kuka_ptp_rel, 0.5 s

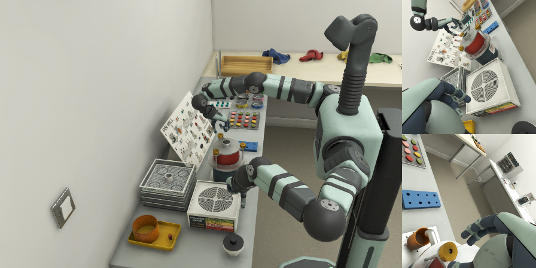R joints 105 4 -17 41 -67 -98 -152, 527 -292 241, 0 0 -100, -88 -47 0, 35, tips 13 15 104, 20 64 106, 5 63 105, -8 34 55. L joints 132 72 56 132 48 -13 -85, 389 199 293, 0 0 -100, -49 87 0, 41, tips 13 -2 104, 12 -76 106, 5 -37 63, -8 -34 56. Torso joints 817. Base. Camera 303 1048 1118, 19 -81 -55, -98 -20 -5

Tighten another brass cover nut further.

R: PTP_REL {A1 -1.19, A2 0.01, A3 -0.84, A4 -1.52, A5 -1.05, A6 0.26, A7 -0.66}
R: GRIP(35.2)
L: PTP_REL {A1 -0.02, A2 -0.01, A3 -0.01, A4 -0.05, A5 -0.01, A6 -0.02, A7 -0.03}
L: GRIP(41.1)
